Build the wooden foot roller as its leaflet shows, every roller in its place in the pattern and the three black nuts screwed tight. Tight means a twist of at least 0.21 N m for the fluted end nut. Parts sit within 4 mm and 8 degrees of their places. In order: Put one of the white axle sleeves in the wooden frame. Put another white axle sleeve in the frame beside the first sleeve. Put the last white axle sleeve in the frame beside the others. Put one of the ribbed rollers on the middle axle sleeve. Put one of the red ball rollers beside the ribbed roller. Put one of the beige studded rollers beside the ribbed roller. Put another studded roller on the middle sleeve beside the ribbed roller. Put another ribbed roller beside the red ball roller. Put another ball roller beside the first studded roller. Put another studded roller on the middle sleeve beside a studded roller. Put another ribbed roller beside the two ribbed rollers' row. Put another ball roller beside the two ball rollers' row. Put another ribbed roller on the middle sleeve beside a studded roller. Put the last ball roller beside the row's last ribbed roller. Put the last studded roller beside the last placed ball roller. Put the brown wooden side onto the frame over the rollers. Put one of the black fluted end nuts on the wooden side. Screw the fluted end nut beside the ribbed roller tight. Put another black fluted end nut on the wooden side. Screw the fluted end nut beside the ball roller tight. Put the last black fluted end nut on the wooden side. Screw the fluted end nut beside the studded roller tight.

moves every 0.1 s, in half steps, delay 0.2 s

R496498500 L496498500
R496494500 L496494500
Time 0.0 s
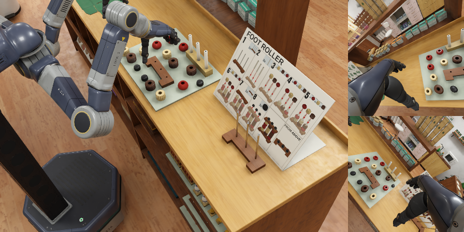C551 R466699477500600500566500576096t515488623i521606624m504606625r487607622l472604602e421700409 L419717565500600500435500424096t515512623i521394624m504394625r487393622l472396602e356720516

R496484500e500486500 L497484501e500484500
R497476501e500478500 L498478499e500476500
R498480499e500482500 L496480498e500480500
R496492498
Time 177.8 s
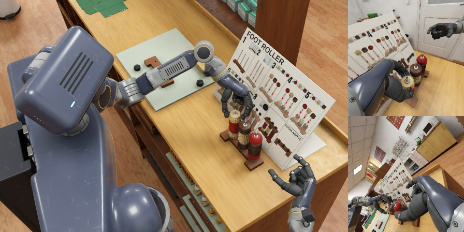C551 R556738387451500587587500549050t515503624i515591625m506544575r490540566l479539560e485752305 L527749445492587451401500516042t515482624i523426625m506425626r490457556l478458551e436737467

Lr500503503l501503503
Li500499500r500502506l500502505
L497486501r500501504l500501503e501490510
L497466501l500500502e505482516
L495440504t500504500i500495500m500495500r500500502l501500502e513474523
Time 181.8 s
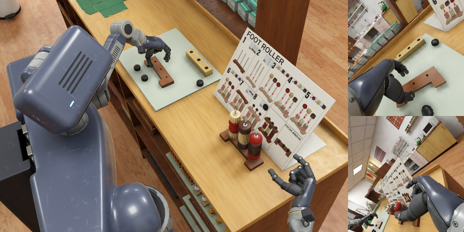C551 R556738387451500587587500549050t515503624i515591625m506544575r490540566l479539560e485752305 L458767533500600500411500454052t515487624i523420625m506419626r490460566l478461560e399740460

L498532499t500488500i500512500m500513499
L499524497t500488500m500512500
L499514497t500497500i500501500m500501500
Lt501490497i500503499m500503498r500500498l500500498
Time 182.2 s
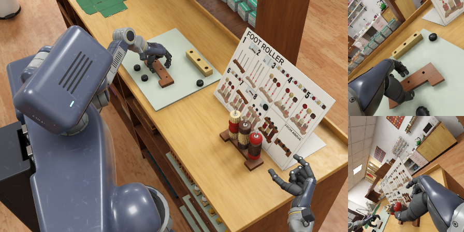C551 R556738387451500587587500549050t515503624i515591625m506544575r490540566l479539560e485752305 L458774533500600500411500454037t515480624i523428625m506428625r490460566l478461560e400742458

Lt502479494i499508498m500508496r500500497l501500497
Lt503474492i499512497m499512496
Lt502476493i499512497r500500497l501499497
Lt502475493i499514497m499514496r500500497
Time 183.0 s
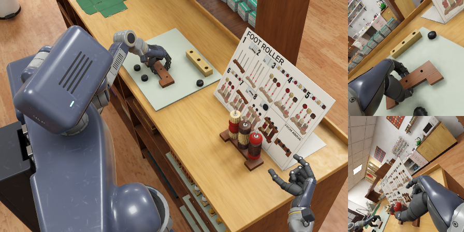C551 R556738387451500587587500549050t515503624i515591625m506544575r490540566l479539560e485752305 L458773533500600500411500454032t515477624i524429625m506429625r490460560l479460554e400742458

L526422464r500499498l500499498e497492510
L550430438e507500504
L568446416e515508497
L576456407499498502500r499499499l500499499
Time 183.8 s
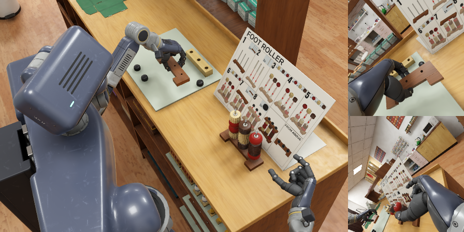C551 R556738387451500587587500549050t515503624i515591625m506544575r490540566l479539560e485752305 L479751509500600501412500453032t515477624i524429625m506429625r490458556l478458551e405742460

L577456410500498500500e551482537
L576456407e562476541
L576456407e573470542
L575456409e584464539
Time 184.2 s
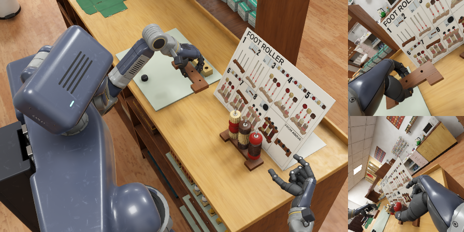C551 R556738387451500587587500549050t515503624i515591625m506544575r490540566l479539560e485752305 L498740487500600501412500452032t515477624i524429625m506429625r490457556l478458551e416738467

L575454409498498499500e595460531
L575454409e604454522
L577456410e610452512
L575456409e613450498
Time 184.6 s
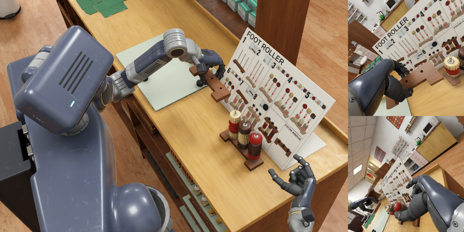C551 R556738387451500587587500549050t515503624i515591625m506544575r490540566l479539560e485751305 L513732470500600500413500451032t515477624i524429625m506429625r490457556l478458551e436729474

L575456409501498498500e612448483
L576462407e605448471
L572476409e592458461
L552518433e551490464
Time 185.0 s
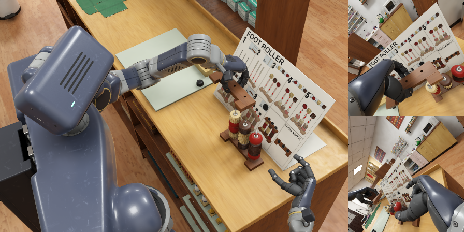C551 R556738387451500587587500549050t515503624i515591625m506544575r490540566l479539560e485752305 L533722448500600501413500450032t515477624i524429625m506429625r490457556l478458551e460718472

L531558460e513520473
L511564483
L501546498
L496522503
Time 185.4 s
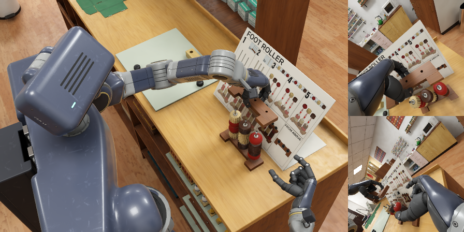C551 R556738387451500587587500549050t515503624i515591625m506544575r490540566l479539560e485752305 L541729437500600501413500450032t515477624i524429625m506429625r490457556l478458551e466720466

hold
L498498499500498500500
L498498499
hold
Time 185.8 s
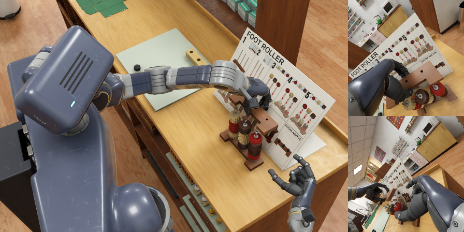C551 R556738387451500587587500549050t515503624i515591625m506544575r490540566l479539560e485752305 L541733437500600501413501450032t515477624i524429625m506429625r490457556l478458551e464722465

hold
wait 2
L496500503
hold
hold
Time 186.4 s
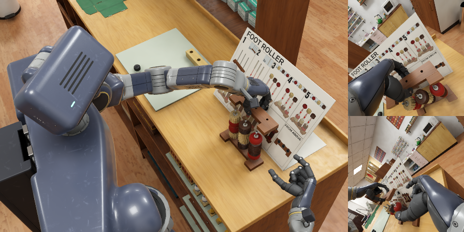C551 R556738387451500587587500549050t515503624i515591625m506544575r490540566l479539560e485752305 L541733437500600501414500450032t515477624i524429625m506429625r490457556l478458551e464722465

hold
L484498491
L473500483
L466500479500498500500
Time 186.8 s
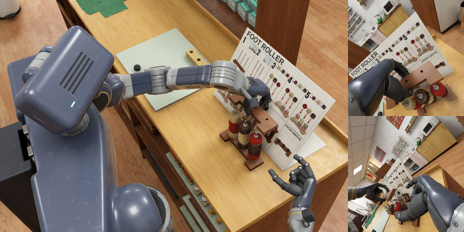C551 R556738387451500587587500549050t515503624i515591625m506544575r490540566l479539560e485752305 L541733438500600501414500450032t515477624i524429625m506429625r490457556l478458551e464722465

L464500478
L473506483499498502500
L482510490
L489508494
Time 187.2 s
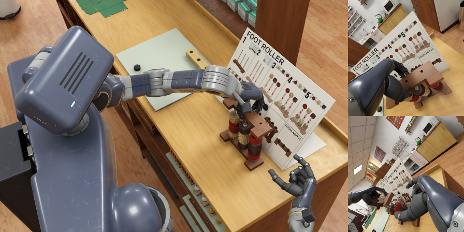C551 R556738387451500587587500549050t515503624i515591625m506544575r490540566l479539560e485752305 L534734433500600500414500448032t515477624i524429625m506429625r490457556l478458551e463725464

hold
hold
hold
hold
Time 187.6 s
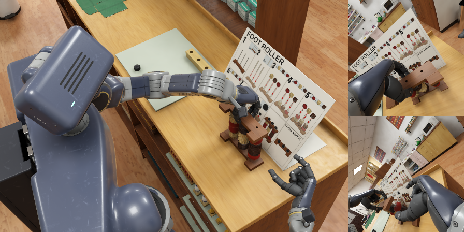C551 R556738387451500587587500549050t515503624i515591625m506544575r490540566l479539560e485752305 L533735432499600500414500448032t515477624i524429625m506429625r490457556l478458551e462726464

L497500501501500498500
L497502501
L497506501
L498510499
L498508499
hold
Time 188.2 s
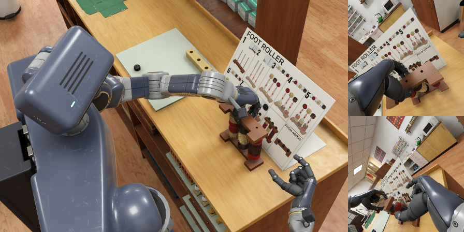C551 R556738387451500587587500549050t515503624i515591625m506544575r490540566l479539560e485752305 L533737432500600501414500448032t515477624i524429625m506429625r490457556l478458551e461727464

hold
hold
hold
L497504501
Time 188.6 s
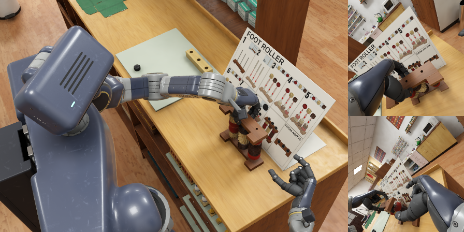C551 R556738387451500587587500549050t515503624i515591625m506544575r490540566l479539560e485752305 L533738432500600501414500448032t514477624i524429625m506429625r490457556l478458551e461727464

L497508501e495500504
L498510499
L498508499
L497512501
L497516501
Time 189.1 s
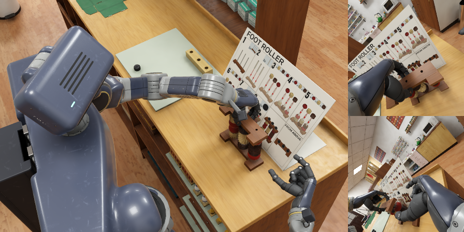C551 R556738387451500587587500549050t515503624i515591625m506544575r490540566l479539560e485752305 L533739432501600501414501448032t514477624i524430625m506429625r490457556l478458551e460728464

L498498499500500500500
hold
hold
hold
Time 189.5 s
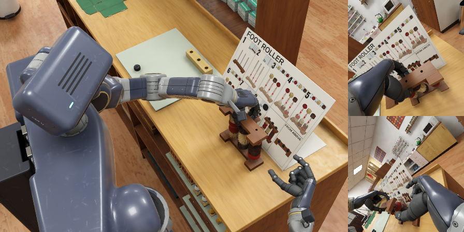C551 R556739387451500587587500549050t515503624i515591625m506544575r490540566l479539560e485752305 L533739432501600501414501448032t514477624i524430625m506429625r490457556l478458551e460728464

L496496500
hold
hold
L498498499t504474492i498514496
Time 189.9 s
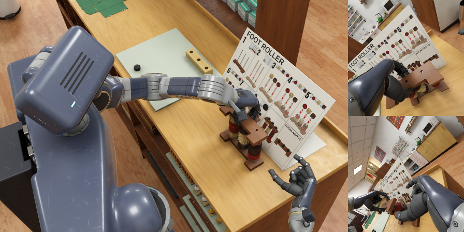C551 R556738387451500587587500549050t515503624i515591625m506544575r490540566l479539560e485752305 L533739432501600501414501448032t514477624i524430625m506429625r490457556l478458551e460728464

L499496497
L498496499
L497500501
L495500502
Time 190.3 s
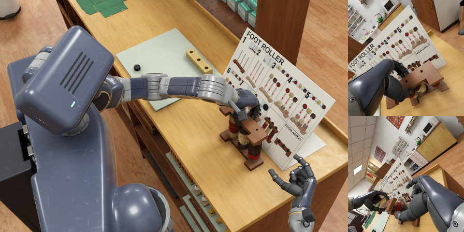C551 R556738387451500587587500549050t515503624i515591625m506544575r490540566l479539560e485752305 L533739432501600501414501448032t515477624i523430625m506430625r490457556l478458551e460728464

L495500502
L494500499
L495500497
L497500496
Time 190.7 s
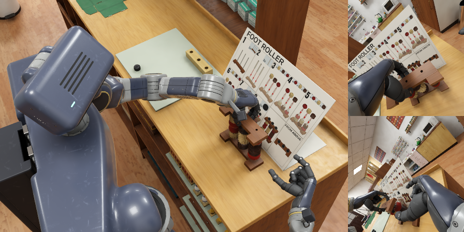C551 R556738387451500587587500549050t515503624i515591625m506544575r490540566l479539560e485752305 L533739432501600501414501449032t515477624i523430625m506430625r490457556l478458551e459728464

L501500498
L502500501
L499500502
L497504501
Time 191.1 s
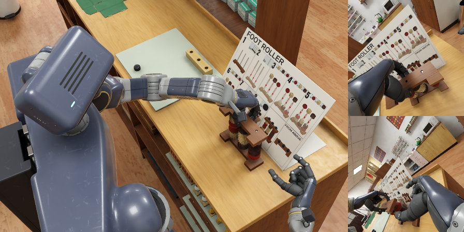C551 R556738387451500587587500549050t515503624i515591625m506544575r490540566l479539560e485752305 L533740432501600501414501448032t515477624i523430625m506430625r490457556l478458551e460728464

L497508501
L496510500
L496510500
L496506500t502474492
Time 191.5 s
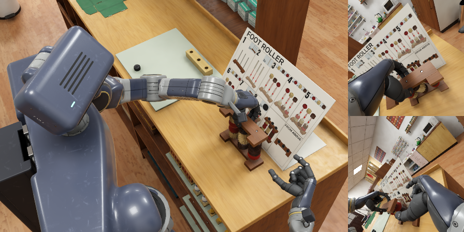C551 R556738387451500587587500549050t515503624i515591625m506544575r490540566l479539560e485752305 L533742432501600501414501448032t515477624i523430625m506430625r490457556l478458551e458729464

hold
hold
L496502500t501484496i499508498m500508497
Lt500497500i500501500m500501500
L497502501t500501500i500499500m500499500
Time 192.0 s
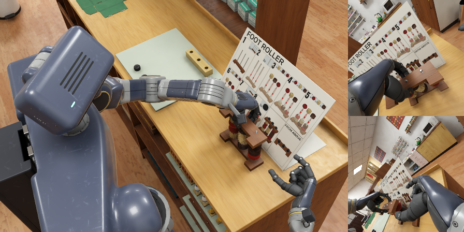C551 R556738387451500587587500549050t515503624i515591625m506544575r490540566l479539560e485752305 L533742432501600501414501448032t514477624i523430625m506429625r490457556l478458551e458730463

Lt500502500i500498500m500498500
Lt500503500i500497500m500497500
L498498499t500506500i500495500m500495500r500501501l500501501
L498498499i500495500r500501502
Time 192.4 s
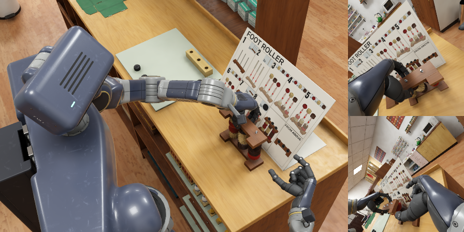C551 R556738387451500587587500549050t515503624i515591625m506544575r490540566l479539560e485752305 L533743432501600501414501448039t514480624i523426625m506426625r490457556l478458551e457730463

Li500498500r500502506l501502505
Lt501501500i500499500r500501504l501501504
R498490499e503490499 L497490501r500501506e504486502
R497474501e503474499 L497474501r500501505l501501503e504470502
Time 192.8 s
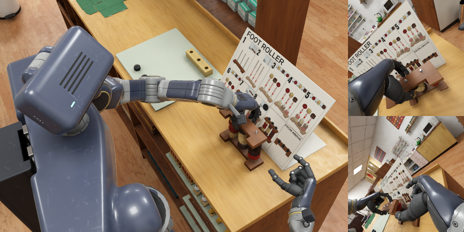C551 R556738387451500587587500549050t515503624i515591625m506544575r490540566l479539560e485752305 L533743432501600501414501448047t515484624i523422625m506422625r490459561l479460555e458730463

R497458501e503462499 L498458499500500500500r500502503e504458500
R496452498e503458499 L496452498r500500502l500501502e505456498
R496454498e503458499 L497456501r500500501l500500502e503458499
R498464499e502458501 L497466501e498462499
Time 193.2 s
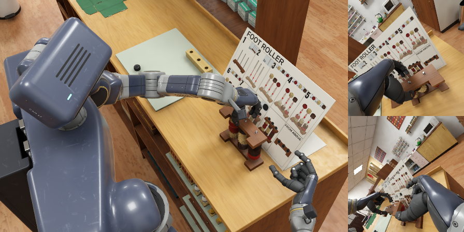C551 R556729387451500587587500549050t515503624i515591625m506544575r490540566l479539560e485745305 L533734432501600501414501448047t515484624i523422625m506422625r490460565l479462558e458722464

R497480501e502472501 L498480499e498474499
R497494501 L498494499
hold
hold
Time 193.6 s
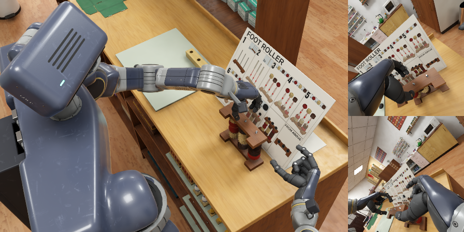C551 R556726387451500587587500549050t515503624i515591625m506544575r490540566l479539560e485739305 L533730432501600501414501448047t515484624i523422625m506422625r490460566l479461559e458717464

hold
R493508510 L490498515t500498500i500501500m500501500
R487520520 L482500533t500496500
R483526527500498500500 L472510560500502500500t501487499i500506500m500506499r500500498l500499499
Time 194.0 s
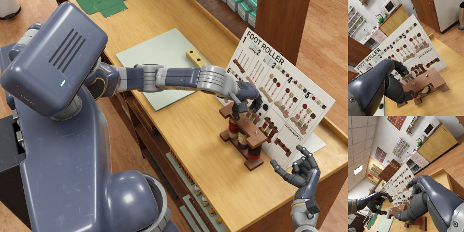C551 R556727388451500587587500549050t515503624i515591625m506544575r490540566l479539560e484739306 L532730433501600501414501448047t515484624i523422625m506422625r490460566l479461559e457717464

R482528529 L464520583500504500500t500497500i500501500m500502500r499500500l500499500
R481530531 L455526599499504502500t500489498i500506499m500506499r500500498l500500499e409524521
R483530532500498500500 L452528606500504500500t499505501i500499501m500499501r500500501l500500501e403520515
R484530530 L452530608500504500500i500499501e404520505
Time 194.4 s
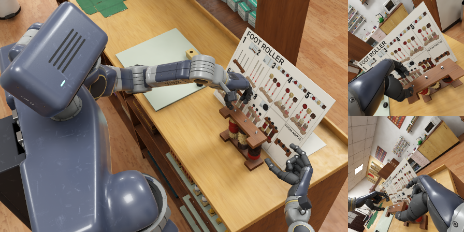C551 R552734395450500587587500550050t515503624i515591625m506544575r490540566l479539560e482741308 L524735453500600500413500450031t515474623i523427625m506428624r490460565l478461559e441722468

R483530527 L451530610500504500500e413516496
R483530527500498500500 L451530610500504500500t500503500e424512493
R485530528 L452530608500504500500e434506491
R487526525 L452530608502504501500e446500495
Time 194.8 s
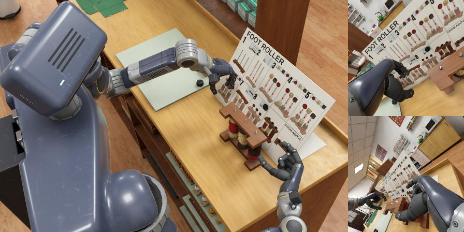C551 R549740401449500586586500551050t515503624i515591625m506544575r490540566l479539560e482741310 L515741474500600500412500453040t515481625i523425626m506426625r490460566l478461560e422726468

R489520519 L451530610502504501500e454498497
R493510510 L450530609500504500500e462494502
L453534602500504500500e470492504
L464550578e481498497
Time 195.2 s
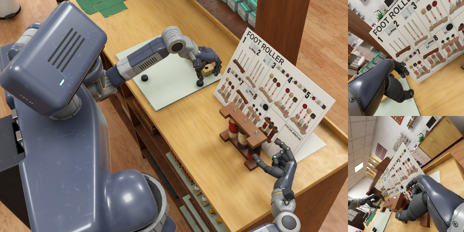C551 R547745405449500586586500551050t515503624i515591625m506544575r490540566l479539560e482741312 L503749501500600500410499456041t515481624i523425626m506425625r490460566l478461560e411725467

L476564553e489508487
R499500497 L487558525
L494542506
L499520497
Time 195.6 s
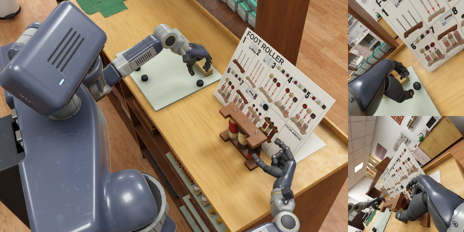C551 R547745405449500586586500551050t515503624i515591625m506544575r490540566l479539560e482741312 L498761511499600500410499457041t515481624i523425626m506425625r490460566l478461560e408726465

L499506497
L499498497
hold
hold
hold
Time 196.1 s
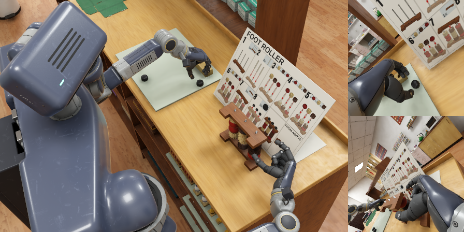C551 R547745405449500586586500551050t515503624i515591625m506544575r490540566l479539560e482741312 L498763511499600500410499457041t515481624i523425626m506425625r490460566l478461560e408727464

L500498496
L502496496
L502498496500502500500
L499498497
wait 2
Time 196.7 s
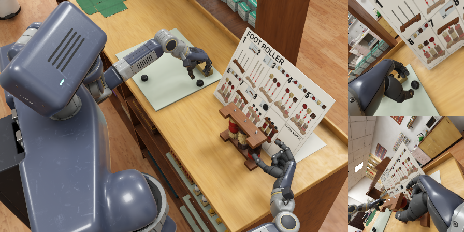C551 R547745405449500586586500551050t515503624i515591625m506544575r490540566l479539560e482741312 L499763511499600500410499457041t515481624i523425626m506425625r490460566l478461560e408727464

R494498506 L498514499
R490498515 L498530499499498497500
R485500519 L499538497
R484500521501498498500 L499538497t500495500i500506500m500505500
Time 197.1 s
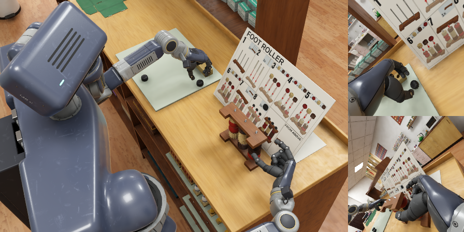C551 R545745407449500586586500551050t515503624i515591625m506544575r490540566l479539560e482741312 L499768511500600500410500457041t515481624i523425626m506425625r490460566l478461560e409728462

R487500520 L499532497t500489500i500507500m500510500
R488500518500500500500 L499524497t500495500i500507500m500505500
R487500516 L498512499t500496500i500506500m500506500
R487500516 Lt501496499i500504499m500503499
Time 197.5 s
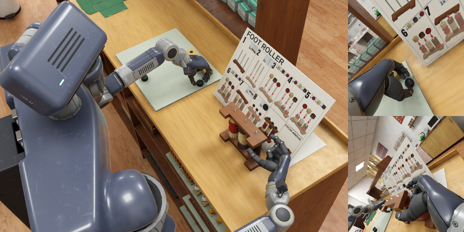C551 R543745411448500585585500552050t515503624i515591625m506544575r490540566l479539560e481741313 L499774511500600500410500457026t515474625i523432626m506433626r490460566l478461560e409730460

Lt502485496i499508497m500507497r500500498l501500498
R497498501 Lt502476492i499511496m500510495r500500497
Lr500500497l501500497
L499498497i499511497m500510496r500500497
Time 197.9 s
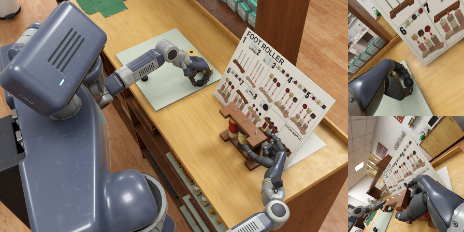C551 R541745414448500586586500552050t515503624i515591625m506544575r490540566l479539560e481742314 L499774511500600500410500457023t515472624i524435625m506435625r490460564l479461558e409731460

Rt500505500i500495500 L499496497r500500497l501500498
Rt500512500i500487500 L499480497t502480494r500500497l500500498
Rt500512500i500487500 L500458496502502501500t502481494i498510497m499510497r500500497l500500498e496488516
Rt500511500i500489500 L504436484t502482495m499509497l500500498e496484520
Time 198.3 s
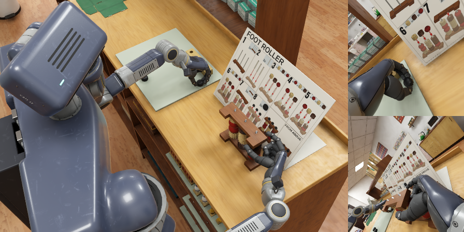C551 R542745414448500586586500552038t515510624i515582625m506544575r490540566l479539560e481742314 L499772511500600500410500457022t515472624i524435625m507434625r490460560l479460555e409730460

Rt500499500i500499500 L512422466t502483495i498509497m499508497r500499497l500499498e501486519
Rt501513498i501486498m500500498r500500498l500500498 L526426435500496500500t502485496i498508498l500499498e513496509
Rt502528495i503472494m500500497r500500497 L537438411500494500500i499508498l500499498e523502504
Rt503538490i504463489m500500497r500500497l501500497 L542446398500494500500t502485496m500507498r500499499e532504504
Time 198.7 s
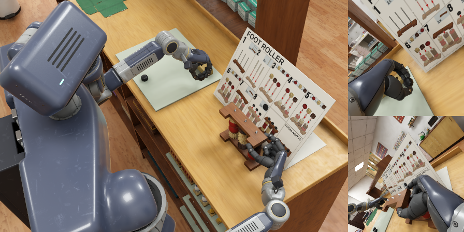C551 R541745414448500586586500552034t515512624i515579625m506544574r490540566l479539560e481742314 L502758503500600501410500456022t515472624i524435625m506435625r490459558l478460553e409728463

Rm500500497r500500497 L542446398500494500500l500499499e541498509
Rt503540488i505462487m500500497r500500497l501501497 L542446398499494502500r499499499e551494514
R498500499m500500497r500500497 L542446398500494500500e562488520
Rt503538489i504462488m500500497r500500497l500500498 L542446398500494500500t502486496i498507498r500498499e573482521
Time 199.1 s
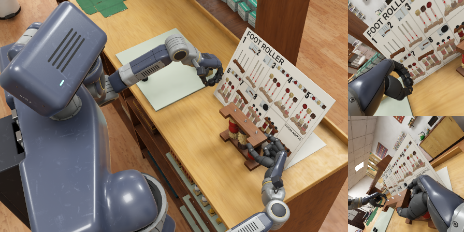C551 R542745414448500586586500552032t515514624i519578626m506544570r490540562l479540556e481742314 L513745479500600501412500452023t515472624i524435625m506434625r490458556l478458551e418728464

Rt504537490i499463488m500500497r500500497l500500498 L542446398500494500500t502487496e583476520
L542446398500492500500e594470515
Rt504535490i496464488m500500497r500501498l500501498 L541446399500492500500t501486496e603466508
Rt504535491i496465489m500500497l500501498 L541444399498494499500t501483495i499509497e608460498
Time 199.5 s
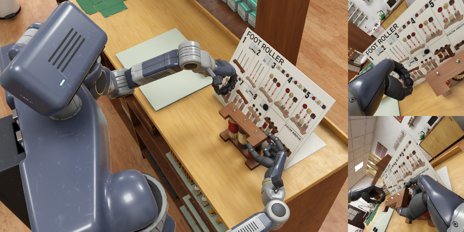C551 R542745414448500585585501552032t515514624i523578626m506544567r491540559l479540553e481742314 L521735460500600501415500447023t515472624i523434625m506435625r490457556l478458551e435724468

Rt505534491i498466489r499501498 L541450399498494499500t501482495m500508497e606460485
Rt505533492i502468491m500501498r499501499l500501499 L535474410t502481495e585472473
Rt503530493i504471493l500501499 L528502428500496500500i499509498e556488472
Rt501528494i504473494r500502499 L515522460m500509497
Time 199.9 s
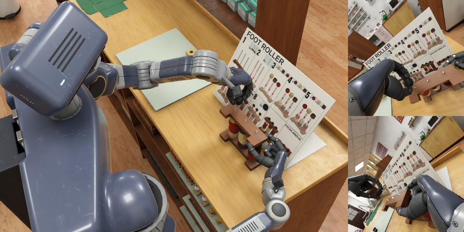C551 R542745414448500586586500552032t518514624i514578625m506544563r490541557l478541552e481742314 L531726439500600501417501444022t515472624i523435625m506435625r490457556l478458551e456716466

Rt500526495i504474495 L503530486t502482495
L496520498t501484495m500508497
Rt500525495 Lt501485496i499508498m499507497
Rt500526495i503473494 L497500501t501487496i499507498
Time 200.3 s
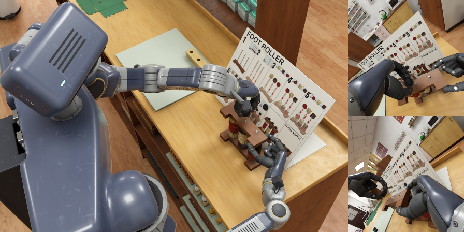C551 R542745414448500586586500552033t517514624i515578625m506545563r490543556l478542551e481742314 L533731434500600501418501443023t515472624i524434625m507435625r490457556l478458551e458718463

Rt501529494i504471493 Lm500506497
Rt501531493i504469492 Lt501488497m500506498
L499502497t501486496
Rt502532492i503467491 L500506496t502484496i499508498m500508498
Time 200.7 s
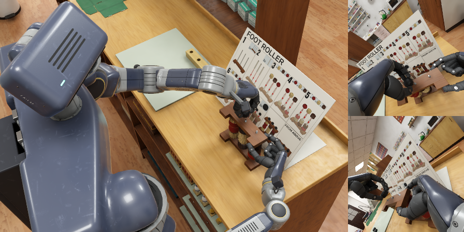C551 R542745414448500586586500552033t516514624i516578626m506545563r490543556l478542551e481742314 L533731434500600501418501443023t515472624i524435625m506435625r490457556l478458551e458718463

Rt502533492 L500510496m500508497
L500510496
L499510497
Rt502531492i504468491 L500510496t501485496i498507498m500507497
